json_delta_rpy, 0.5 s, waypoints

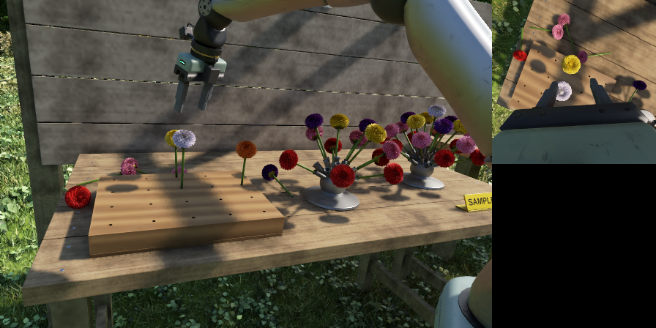R 729 -63 235, 33 -6 -94, -14 -99 1, 63. Base. Camera 205 537 349, 49 -82 -30, -84 -53 8

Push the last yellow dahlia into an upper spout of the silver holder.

{"arm": {"position": {"x": 25.5, "y": 4.4, "z": -24.6}, "rotation": {"roll": 0.1, "pitch": -0.4, "yaw": -0.2}}, "base": {"forward": 0.0, "left": -0.1, "turn_left": 0.0}}
